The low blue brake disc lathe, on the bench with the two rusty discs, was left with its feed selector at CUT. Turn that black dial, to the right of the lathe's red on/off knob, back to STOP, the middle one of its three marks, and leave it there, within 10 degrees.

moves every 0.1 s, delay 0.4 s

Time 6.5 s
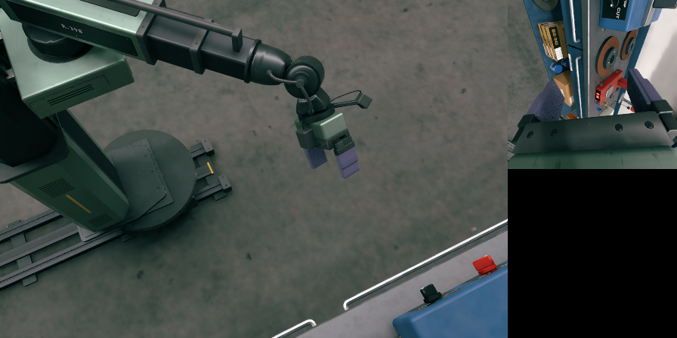C569 R534710329533564430545425452094e494679372

R500511500e500511500
R500515500e500515500
R500519500e500518500
R500523500e500521500
R500526500e501522499
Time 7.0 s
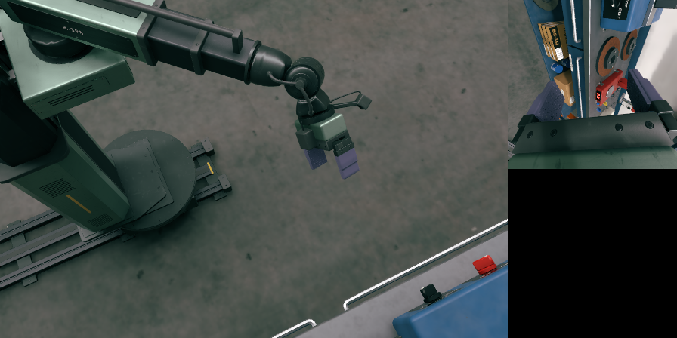C569 R534712329533564431545425452094e495680372

R500528500e501522498
R500527500e501522499
R500526500e501522499
R500525500e500522500
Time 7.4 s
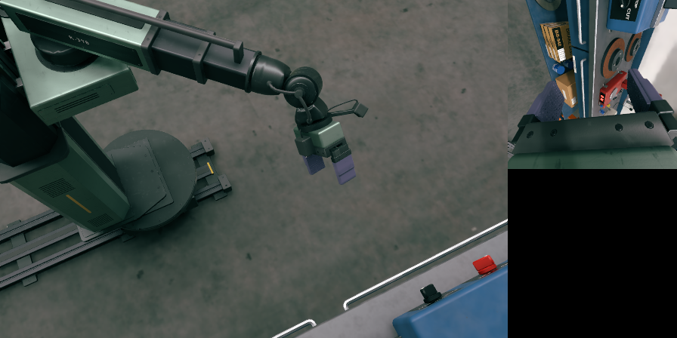C569 R534721329533564431545425452094e495688372

R500525500e500522500
R500525500e500522500
R500526500e500522500
R500526500e500522500
